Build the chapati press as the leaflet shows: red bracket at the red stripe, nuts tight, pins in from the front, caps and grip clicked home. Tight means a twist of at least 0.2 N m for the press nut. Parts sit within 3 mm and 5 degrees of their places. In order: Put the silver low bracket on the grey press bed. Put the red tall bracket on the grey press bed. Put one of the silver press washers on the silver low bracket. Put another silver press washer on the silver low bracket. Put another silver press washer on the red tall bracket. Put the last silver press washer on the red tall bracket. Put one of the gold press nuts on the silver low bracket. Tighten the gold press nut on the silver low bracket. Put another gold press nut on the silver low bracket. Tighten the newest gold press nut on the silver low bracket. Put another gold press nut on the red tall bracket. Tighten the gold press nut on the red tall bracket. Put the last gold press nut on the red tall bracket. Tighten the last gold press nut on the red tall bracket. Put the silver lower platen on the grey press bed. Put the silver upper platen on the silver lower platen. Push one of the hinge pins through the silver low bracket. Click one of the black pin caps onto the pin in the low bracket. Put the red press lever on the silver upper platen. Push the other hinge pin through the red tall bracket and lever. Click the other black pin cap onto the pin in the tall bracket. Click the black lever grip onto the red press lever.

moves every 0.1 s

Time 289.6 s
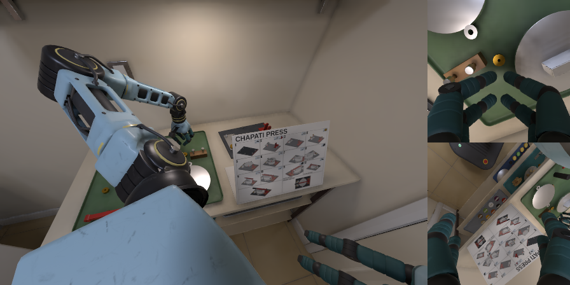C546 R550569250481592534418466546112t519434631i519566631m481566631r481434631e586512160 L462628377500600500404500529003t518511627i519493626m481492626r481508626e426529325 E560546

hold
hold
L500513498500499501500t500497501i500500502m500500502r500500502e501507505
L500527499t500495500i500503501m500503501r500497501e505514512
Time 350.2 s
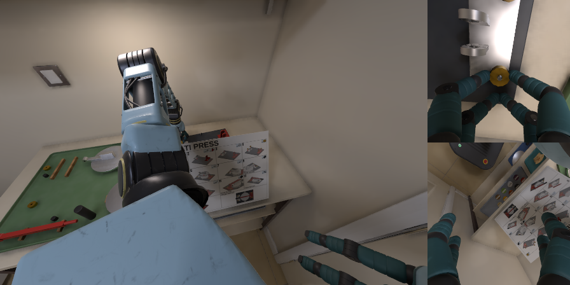C546 R550569250481592534418466546112t519434631i519566631m481566631r481434631e586512159 L451645396500600500407500463023t519520630i519481631m481494631r481508631e456533345 E560546

Lt499508500i500491500m500483500r500515500
Lt499510501i500493500m500483500r500515500
L499499498t499505501i500498500
Lt500498501
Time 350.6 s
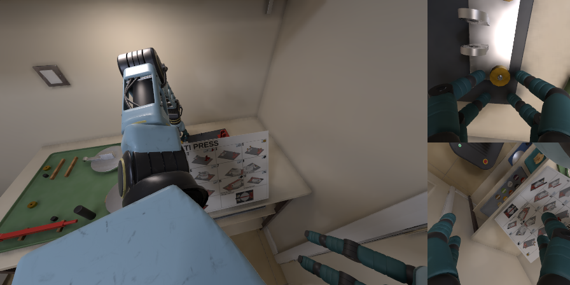C546 R550569250481592534418466546112t519434631i519566631m481566631r481434631e586512159 L451645396500600500407500463039t518529631i519474631m481479631r481521631e455533345 E560546

Lt500495500r500503500
hold
hold
L499482499t500503500i500496500m500495500r500504500
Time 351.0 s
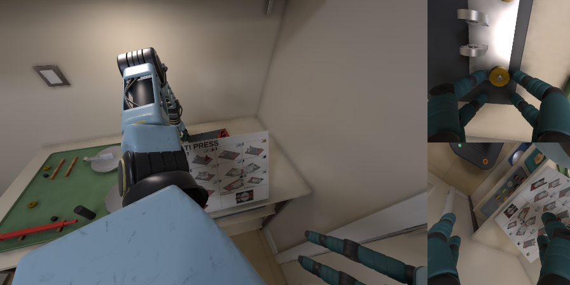C546 R550569250481592534418466546112t519434631i519566631m481566631r481434631e586512159 L450645396500600500407500463033t518525631i519476631m481476631r481524631e455533345 E560546

L499464500t500504500i500495500r500505500
L499446500
L500441499
L500455498
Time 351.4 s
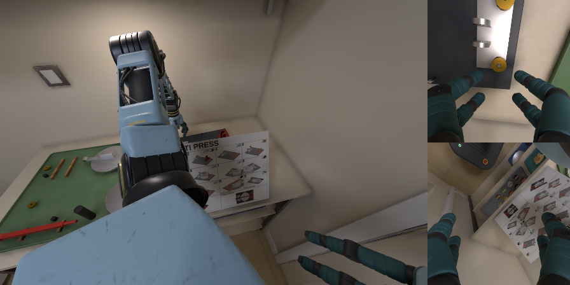C546 R550569250481592534418466546112t519434631i519566631m481566631r481434631e586512159 L450631396500600501407500463041t518528631i519471631m481472631r481528631e457522341 E560546

hold
L499492499
L499498500
hold
